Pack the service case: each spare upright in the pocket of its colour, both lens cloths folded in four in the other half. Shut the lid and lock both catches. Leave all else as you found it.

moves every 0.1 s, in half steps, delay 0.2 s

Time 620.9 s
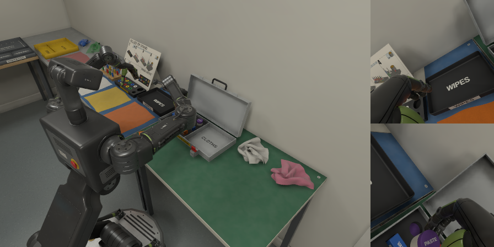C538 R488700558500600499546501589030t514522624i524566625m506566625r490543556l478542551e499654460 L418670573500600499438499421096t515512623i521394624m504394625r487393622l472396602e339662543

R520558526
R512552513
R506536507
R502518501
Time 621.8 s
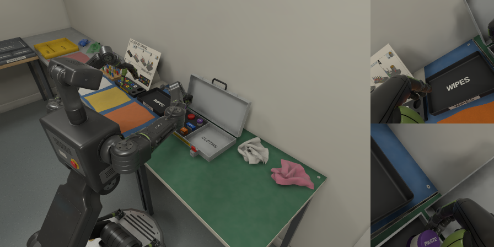C538 R494715567500600500545500589029t514522624i524566625m506566625r490543556l478542551e487662468 L418670573500600499438499421096t515512623i521394624m504394625r487393622l472396602e339662543

R499498498
R498500499t502513498
R495502497
R497504497
R499506496
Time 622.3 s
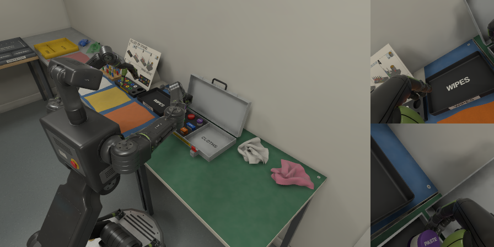C538 R494716568500600500545500589029t515522624i524566625m506566625r490543556l478542551e486662468 L418670573500600499438499421096t515512623i521394624m504394625r487393622l472396602e339662543

R499508498
R501508498
R501508496
R499506496
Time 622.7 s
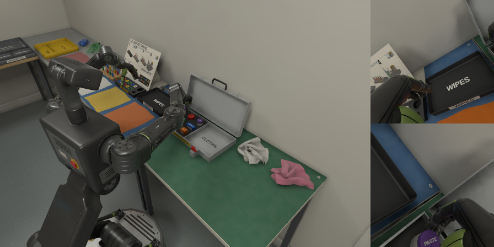C538 R493718568500600500545500589029t515522624i524566625m506566625r490543556l478542551e486663469 L418670573500600499438499421096t515512623i521394624m504394625r487393622l472396602e339662543

R499506496
R499504496
R499502496
hold
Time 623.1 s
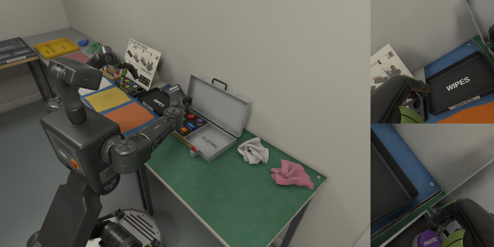C538 R493720568500600500545500589029t515522624i524566625m506566625r490543556l478542551e485664469 L418670573500600499438499421096t515512623i521394624m504394625r487393622l472396602e339662543

hold
R501498496
hold
hold
R499496496
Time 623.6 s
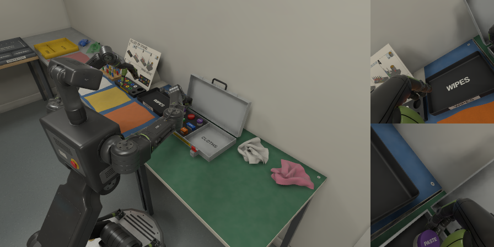C538 R493720568500600500545500589029t515522624i524566625m506566625r490543556l478542551e485664469 L418670573500600499438499421096t515512623i521394624m504394625r487393622l472396602e339662543

hold
R498496494
hold
R499496496
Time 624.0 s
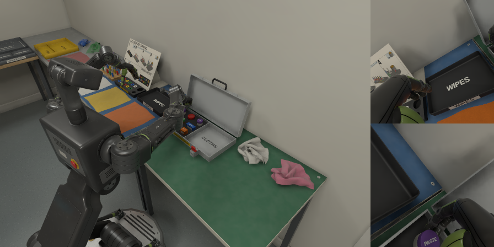C538 R493720568500600500545500589029t515522624i524566625m506566625r490543556l478542551e485664469 L418670573500600499438499421096t515512623i521394624m504394625r487393622l472396602e339662543

hold
hold
Rt499490500i500499500m500499500l501500500
Rt499489500i500499500m500500501
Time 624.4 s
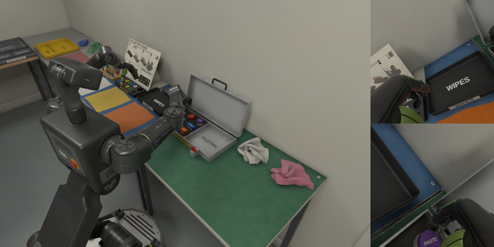C538 R493720568500600500545500589029t515522624i524566625m506566625r490543556l478542551e485664469 L418670573500600499438499421096t515512623i521394624m504394625r487393622l472396602e339662543

Rt499489500i500501500m500501500
Rt499496500i500501500m500500499
Rt500502500i500500499m500500499
Rt500504500i500499500m500499500
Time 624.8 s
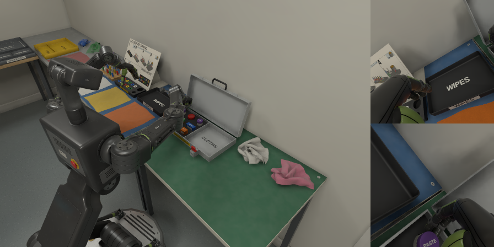C538 R493720568500600500545500589040t514512624i524566626m506566626r490543556l479542551e485664469 L418670573500600499438499421096t515512623i521394624m504394625r487393622l472396602e339662543

Rt500504500
hold
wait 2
R499476496500496500500
R499452496500490500500
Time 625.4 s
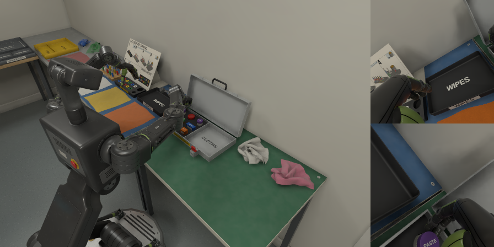C538 R493720568500600500545500589036t514515625i524566626m506566625r490543556l479542551e485664469 L418670573500600499438499421096t515512623i521394624m504394625r487393622l472396602e339662543

R498430494500486500500
R495422489500482500500
R477432475500480500500e536462480
R459454457498480501500e547474466
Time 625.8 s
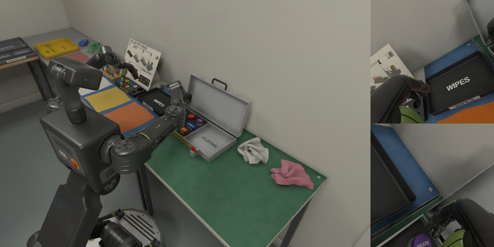C538 R493712568500600500540500592036t514515625i524566625m506566625r490543556l479542551e488660468 L418670573500600499438499421096t515512623i521394624m504394625r487393622l472396602e339662543

R442478441499480502500
R432492434501478502500
R426500429500478500500
R424500428498478501500
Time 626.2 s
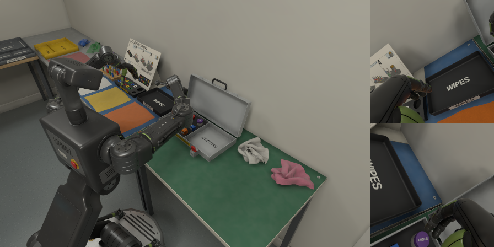C538 R485701560500600500525500597036t514515624i524566625m506566625r490543556l479542551e498654461 L418670573500600499438499421096t515512623i521394624m504394625r487393622l472396602e339662543

R422500428498478501500
R424500430499480502500
R424500430499480502500
R424500430498478501500
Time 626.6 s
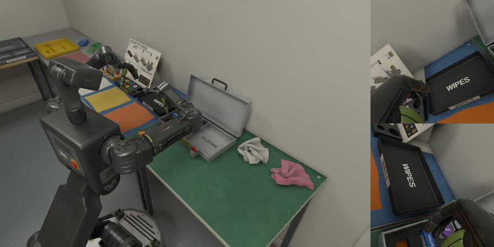C538 R469701545501600501509499600036t514515625i524566625m506566625r490543556l479542551e506654453 L418670573500600499438499421096t515512623i521394624m504394625r487393622l472396602e339662543

R424500430498478501500
R423500430499478502500
R425506432499478502500
R433514438498480501500
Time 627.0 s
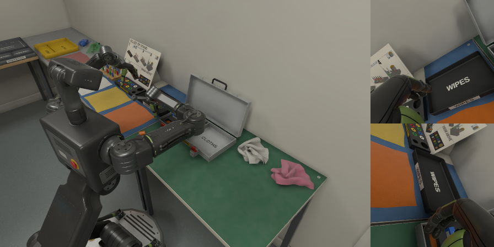C538 R453701531501600501494499600036t514515625i524566625m506566625r490543556l479542551e509654450 L418670573500600499438499421096t515512623i521394624m504394625r487393622l472396602e339663543

R449528450498482501500
R463538465498484501500
R477538477500488500500
R485532483500492500500
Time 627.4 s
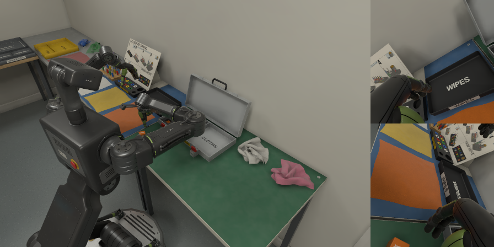C538 R439705518500600500479500598036t514515625i524566625m506566625r490543556l479542551e509656450 L418670573500600499438499421096t515512623i521394624m504394625r487393622l472396602e339663543

R493516491
R498504494500498500500
hold
hold
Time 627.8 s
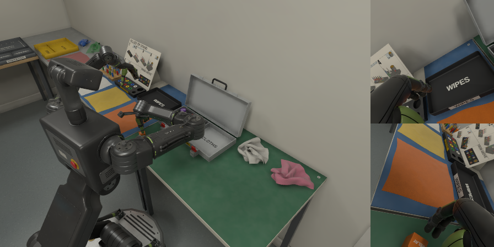C538 R436711514500600500473500596036t514515625i524566625m506566625r490543556l479542551e508660450 L418670573500600499438499421096t515512623i521394624m504394625r487393622l472396602e339663543

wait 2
R502498499
R502500499
R502500499
hold
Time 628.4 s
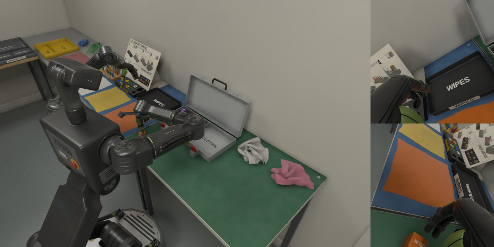C538 R436712514500600500472500596036t514515625i524566625m506566625r490543556l479542551e508660450 L418670573500600499438499421096t515512623i521394624m504394625r487393622l472396602e339663543

hold
hold
R499502498t501501500i500511500m500512500r500498510l501497508
R499506498
R498510499
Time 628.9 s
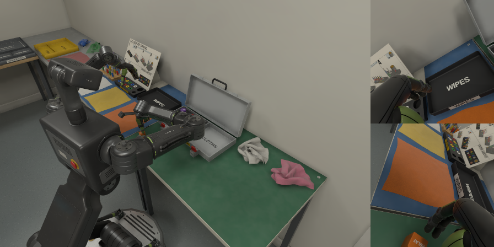C538 R436712515500600500472500596036t514515624i524567626m506566625r490542556l479542551e508660450 L418670573500600499438499421096t515512623i521394624m504394625r487393622l472396602e339663543

R498514499501500502500
R498516499l500500501
R499518498
R499518496
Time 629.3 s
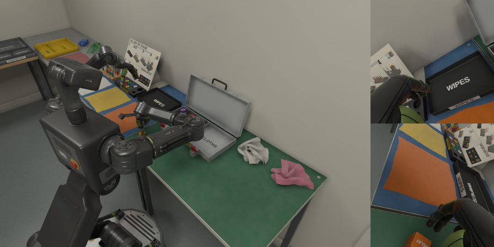C538 R435715515500600500472500596046t514516624i524577626m506577625r490541566l479539559e508662450 L418670573500600499438499421096t515512623i521394624m504394625r487393622l472396602e339663543

R499518496
R499516498
R499512498
R499508498
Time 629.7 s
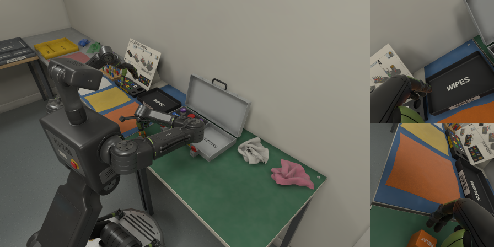C538 R435719515500600500472500596046t514516624i524577626m506577625r490541566l479539559e508665450 L418670573500600499438499421096t515512623i521394624m504394625r487393622l472396602e339663543

R499506498
hold
hold
hold
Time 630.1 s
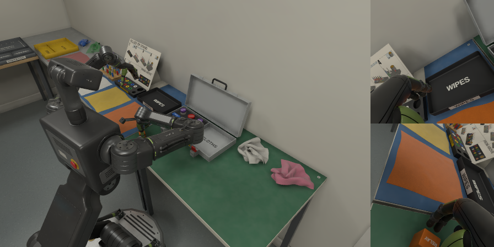C538 R435721515499600500472500596046t514516624i524577626m506577625r490541566l479539559e507666450 L418670573500600499438499421096t515512623i521394624m504394625r487393622l472396602e339663543

Rt501506500i500495500m500495500
hold
Rt500505500i500494500m500495500
Rt500505500i500494500m500495500
Ri500494500m500495500
Rt500504500i500494500m500495500
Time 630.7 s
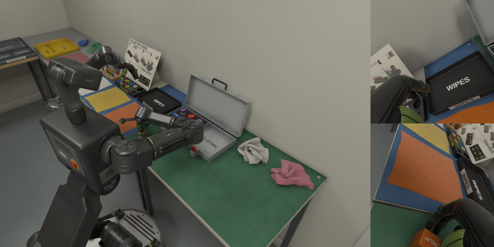C538 R435721515499600500472500596036t515521625i524572626m506572625r490541566l479539559e507666450 L418670573500600499438499421096t515512623i521394624m504394625r487393622l472396602e339663543

Rt500505500i500494500m500495500
Rt500502500i500499500m500495500
Ri499498499m500499499
Rt500507498i499495499m500498499r500500499
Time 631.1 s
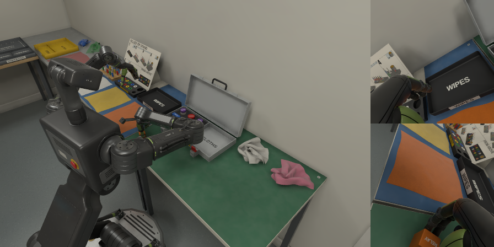C538 R435721515499600500472500596026t515525625i524565626m506566625r490541566l479539559e507666450 L418670573500600499438499421096t515512623i521394624m504394625r487393622l472396602e339663543

Rt501513497i499493498m500496498r500500497l500500497
Rt501515496i499492498m500494498
Rr500500497
Ri499492498r500500497l501501498
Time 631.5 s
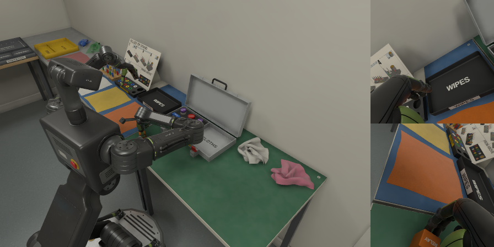C538 R435721515499600500472500596024t515526625i524565626m506566625r490541565l479539559e507666450 L418670573500600499438499421096t515512623i521394624m504394625r487393622l472396602e339663543

Rl501501498
Rr500500497l501501498
Rl500500498
Rr500501497l500500498
hold
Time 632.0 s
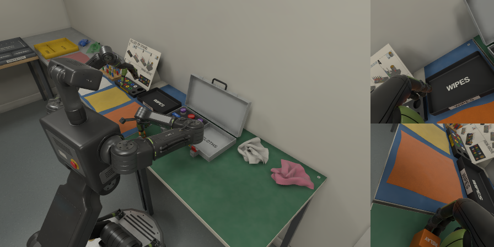C538 R435721515499600500472500596024t515527624i524565626m507565625r490541561l479540555e507666450 L418670573500600499438499421096t515512623i521394624m504394625r487393622l472396602e339663543

Rt502514497r500501498l500501498
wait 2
R501480496502508499500r499501499l500501499
R501458498502516499500
R499438498500524500500
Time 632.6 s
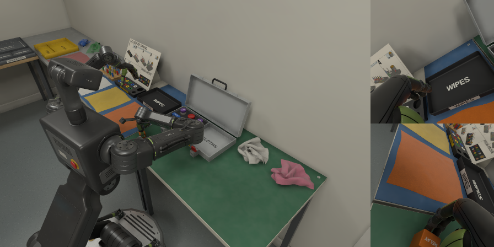C538 R435721515499600500472500596024t515527625i524564626m507565625r490542557l478541551e507666450 L418670573500600499438499421096t515512623i521394624m504394625r487393622l472396602e339663543

R499428498500530500500e487472520
R505426505500534500500
R516434512500536500500
R535454528500538500500
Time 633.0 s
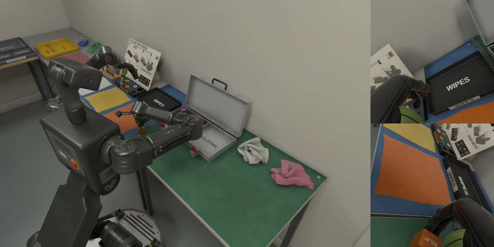C538 R435710515500600500488499599024t515527625i524565626m507565625r489542556l478542551e506662452 L418670573500600499438499421096t515512623i521394624m504394625r487393622l472396602e339662543

R551478542500538500500
R562492551499536498500
R565496555501536498500
R565496555502538499500
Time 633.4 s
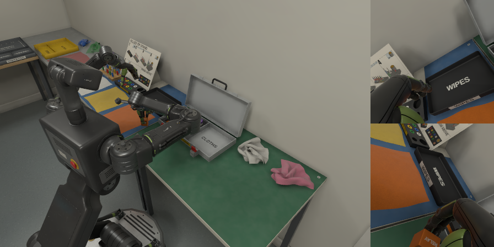C538 R442700521499600500516500599024t515527625i524565626m507565625r489542556l478542551e504656455 L418670573500600499438499421096t515512623i521394624m504394625r487393622l472396602e339662543

R563496555502538499500
R563498555502536499500
R562502553502536499500
R554516545502536499500
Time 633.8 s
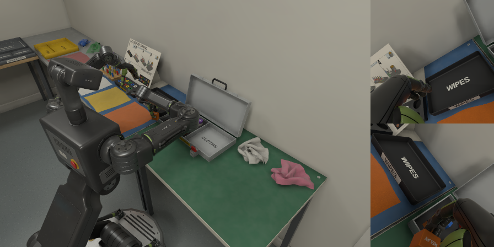C538 R456700534499600500542500591024t515527625i524565626m507565625r489542556l478542551e502655457 L418670573500600499438499421096t515512623i521394624m504394625r487393622l472396602e339662543

R545532535501536498500
R532546524501532498500
R519548516502528499500
R513542509500522500500
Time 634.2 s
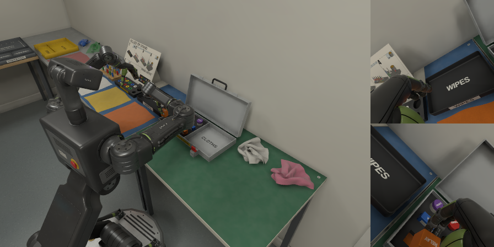C538 R466703543500600500562500578024t515527625i524565626m507565625r489542556l478542551e497656462 L418670573500600499438499421096t515512623i521394624m504394625r487393622l472396602e339662543

R510530506500514500500
R504514501502506499500
R501502498
hold
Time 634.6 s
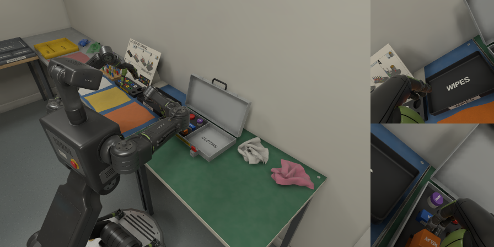C538 R470714547500600500577500564024t515527625i524565626m507565625r489542556l478542551e492661465 L418670573500600499438499421096t515512623i521394624m504394625r487393622l472396602e339662543

hold
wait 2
R499500498
R499502496
R497504497
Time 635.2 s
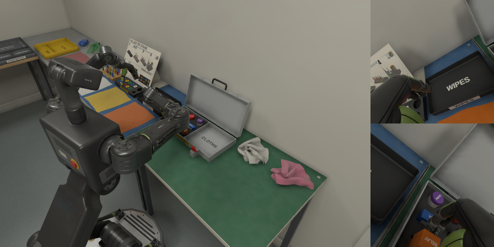C538 R471714548500600500577500564024t515527625i524565626m507565625r489542556l478542551e492661465 L418670573500600499438499421096t515512623i521394624m504394625r487393622l472396602e339662543

R497506497e496510501
R499508498e493516504
R499508498e494514502
R499508496e495508504
